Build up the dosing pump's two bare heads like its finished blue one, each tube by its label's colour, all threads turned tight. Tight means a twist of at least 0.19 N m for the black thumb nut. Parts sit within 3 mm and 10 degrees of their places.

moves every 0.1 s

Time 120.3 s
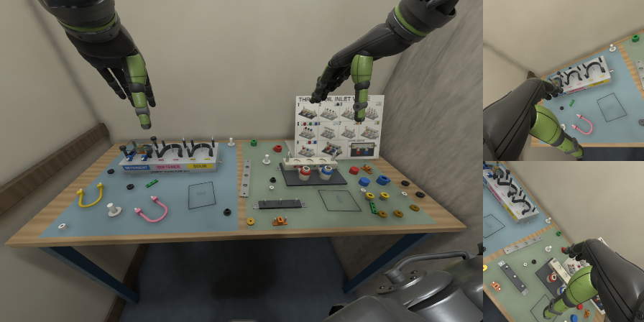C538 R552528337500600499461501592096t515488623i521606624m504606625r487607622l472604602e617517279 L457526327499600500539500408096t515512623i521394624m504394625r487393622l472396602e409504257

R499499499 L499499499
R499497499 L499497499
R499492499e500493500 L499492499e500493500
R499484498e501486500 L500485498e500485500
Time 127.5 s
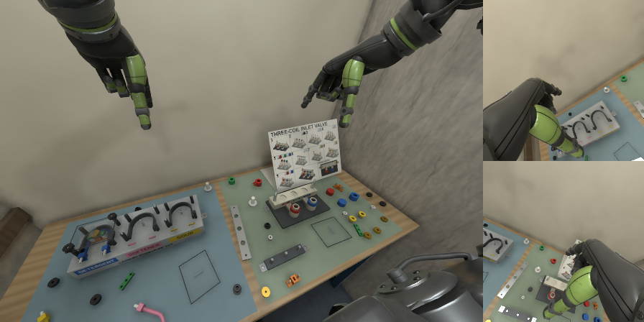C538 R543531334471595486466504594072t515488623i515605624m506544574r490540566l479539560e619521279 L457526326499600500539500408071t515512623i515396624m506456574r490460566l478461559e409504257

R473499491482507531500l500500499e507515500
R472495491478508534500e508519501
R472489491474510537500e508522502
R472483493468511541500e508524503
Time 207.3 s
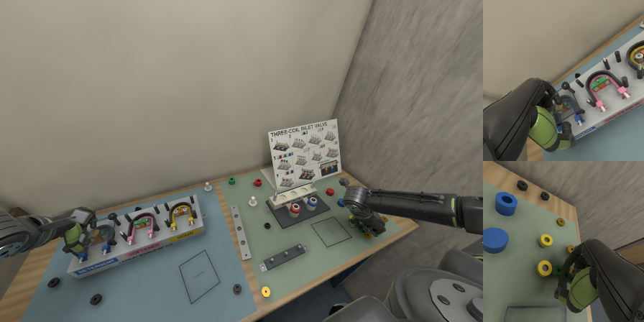C538 R617647337499600500600501498003t517533606i518559608m507544569r490540561l479539556e625556284 L398608307500600501538501408021t517478606i517428608m507456574r490460566l479461559e372567214

R489468499500497500500m500500497r500500497l500500498
R474470500500492500500
R454479501500485499500m500500497r500501498l500501498
R439487503500480499500
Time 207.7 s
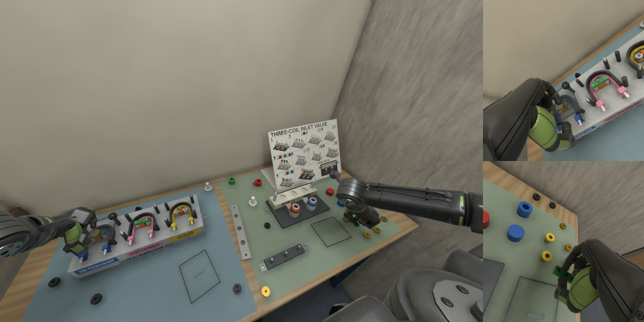C538 R602637337499600500599501515003t517533606i519559608m507544566r490541559l479540553e626555283 L398608307500600501538501408021t517478606i517428608m507456574r490460566l479461559e372567214

R434490503500479500500
R435491503500479500500m500501499r499501499l500501499
R434491503500479501500e480507537
R434491502500479501500e475504540
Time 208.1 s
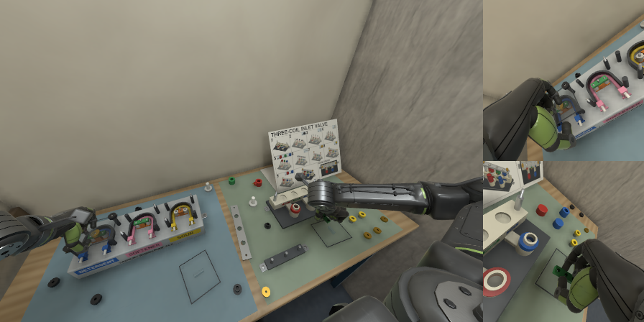C538 R578634338500600499591501541003t517533606i519559608m507544564r490542558l478541552e619558296 L398608307500600501538501408021t517478606i517428608m507456574r490460566l479461559e372567214

R434490502500479500500
R435490502500479500500
R435491503500478500500
R435491503500478500500e458503537
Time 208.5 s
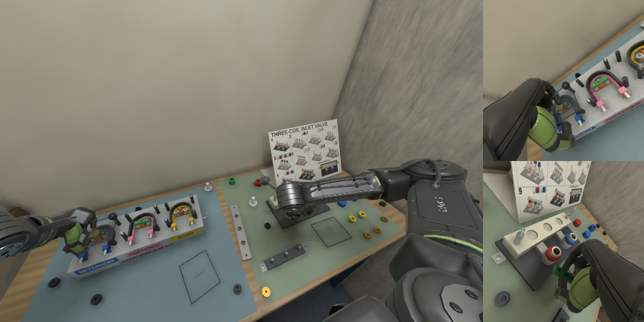C538 R546629339500600499570500571003t517533606i519559608m507545564r490542558l478541552e604561313 L398608307500600501538501408021t517478606i517428608m507456574r490460566l479461559e373567214

R435491502500479501500e454500534
R435490502500479501500e453498530
R436490503500479501500e452498525
R436490503500479500500e450498521 L501499499
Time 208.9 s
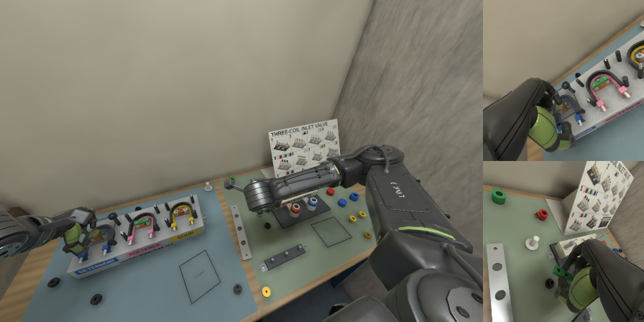C538 R518626340500600499545501589003t517533606i519559608m507545564r490542558l478541552e584560327 L398608306500600501538501408021t517478606i517428608m507456574r490460566l479461559e373567214

R435491502501479500500e450496518
R434491503501478501500e453494514
R436491503500478501500e454496509
R436489503500479501500e455495506
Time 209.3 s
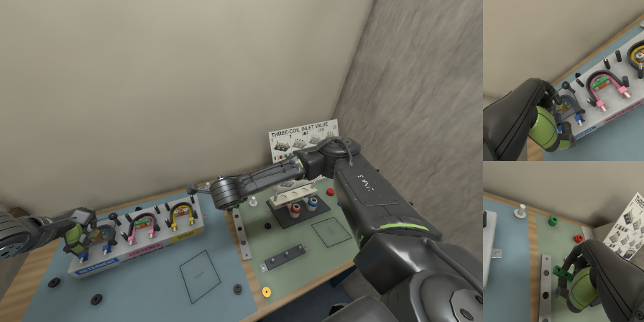C538 R490622341501600499514501599003t517533606i519559608m507545564r490542558l478541552e563559332 L398609306500600501538501408021t517478606i517428608m507456574r490460566l479461559e373567214

R436490503500479501500e455496503
R436492503500479501500e458495501
R436494503501478501500
R438497503501479501500
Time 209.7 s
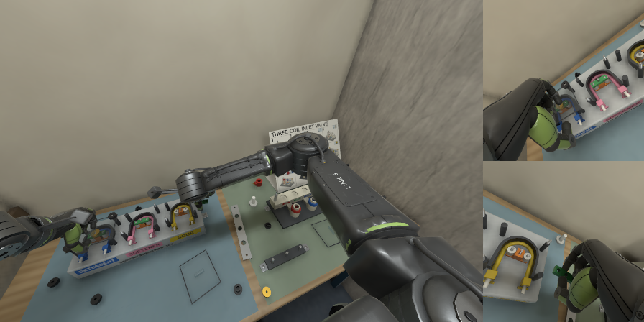C538 R462619342501600500482500598003t517533606i519559608m507545564r490542558l478541552e543556333 L399608306500600501538501408021t517478606i517428608m507456574r490460566l479461559e373567213

R439498504500480501500 L501497500500500500500
R450507503500483501500e465507492
R469520502500489501500e476512493
R487521502501495501500e489511496
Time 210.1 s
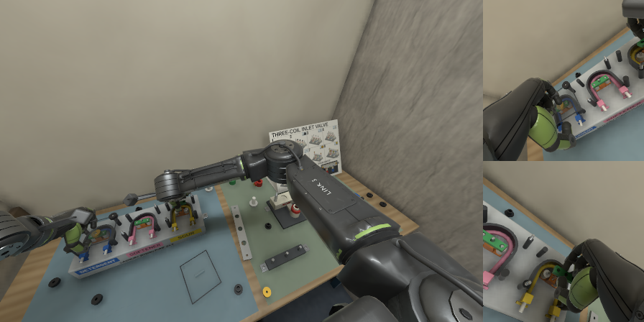C538 R443625342501600499462501592003t517533606i519559608m507545564r490542558l478541552e529559329 L399609307500600501538500408021t517478606i517428608m507456574r490460566l479461559e374567214

R498511501 L503499499e500497502
R502502501500500501500 Le499497499
hold
hold
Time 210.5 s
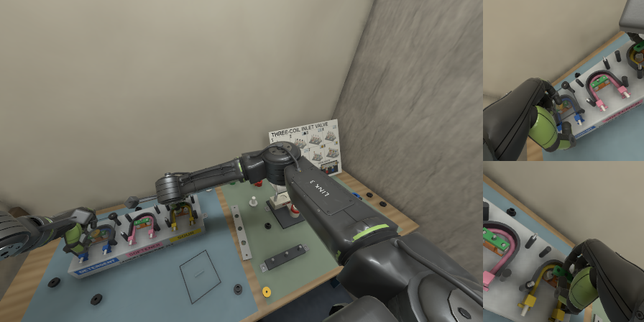C538 R442626343500600499461500592003t517533606i519559608m507545564r490542558l478541552e528561329 L399608306500600501538501408021t517478606i517428608m507456574r490460566l479461559e373566214

R502502499500501500500
R503504498500502500500
R503505499
R503504500
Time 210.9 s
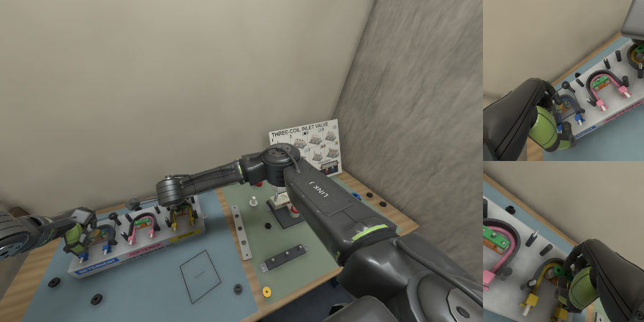C538 R443628342500600499463501593003t517533606i519559608m507545564r490542558l478541552e528562329 L399608306500600501538500408021t517478606i517428608m507456574r490460566l479461559e373566214

R503503501t501502500i501495497r500501500
R502502501
R502502500
R501502499
